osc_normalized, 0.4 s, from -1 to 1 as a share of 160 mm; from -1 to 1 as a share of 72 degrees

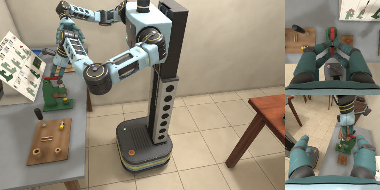R 421 -142 1102, -7 89 -46, 98 16 15, 112, tips 19 -66 131, 19 66 131, -19 66 131, -19 -66 131. L 517 30 995, 46 -7 -89, -11 -99 2, 1, tips 18 8 130, 19 -9 131, -19 -10 131, -19 10 130. Base. Camera 352 908 1574, -25 -71 -66, -95 30 4

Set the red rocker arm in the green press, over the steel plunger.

[0.000, 0.000, 0.000, 0.000, 0.000, 0.000, -1.00, 0.000, 0.000, 0.000, 0.000, 0.000, 0.000, 0.000, 0.000, 0.000, 0.000, 0.000, 0.000, -0.001, 0.001, -0.056, 0.005, 0.005, 0.000, 1.00, 0.000, 0.000, 0.000, 0.000, 0.000, 0.000, 0.000, 0.000, 0.000, 0.000, 0.000, 0.000, 0.000, 0.000, 0.000]
